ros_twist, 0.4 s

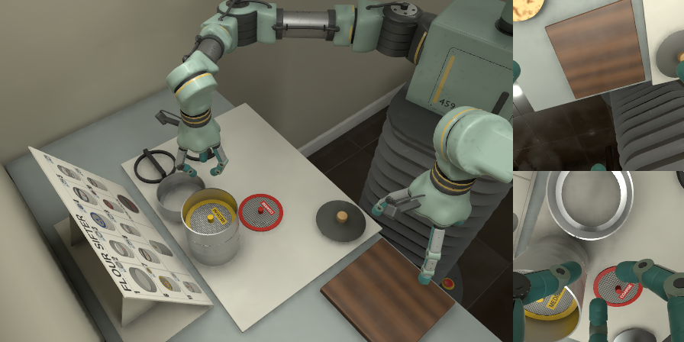R 511 -415 1035, 0 0 -100, -96 28 0, 36, tips 0 -26 146, 22 13 146, -23 13 146. L 449 52 1140, 0 0 -100, 0 -100 0, 142, tips 0 82 147, 71 -41 147, -71 -41 147. Base. Camera 942 74 1795, -50 -39 -77, -62 78 1

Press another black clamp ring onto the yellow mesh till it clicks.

right_twist: {linear: {x: -0.149, y: -0.166, z: -0.077}, angular: {x: 0.00, y: 0.00, z: 0.03}}
right_gripper: {position: 0.036}
right_thumb: {thumb_x: 0.000, thumb_y: 0.000, thumb_z: 0.000}
right_index: {index_x: 0.000, index_y: 0.000, index_z: 0.000}
right_middle: {middle_x: 0.000, middle_y: 0.000, middle_z: 0.000}
left_twist: {linear: {x: 0.000, y: 0.000, z: 0.000}, angular: {x: 0.00, y: 0.00, z: 0.00}}
left_gripper: {position: 0.142}
left_thumb: {thumb_x: 0.000, thumb_y: 0.000, thumb_z: 0.000}
left_index: {index_x: 0.000, index_y: 0.000, index_z: 0.000}
left_middle: {middle_x: 0.000, middle_y: 0.000, middle_z: 0.000}
cmd_vel: {linear: {x: 0.000, y: 0.000}, angular: {z: 0.000}}
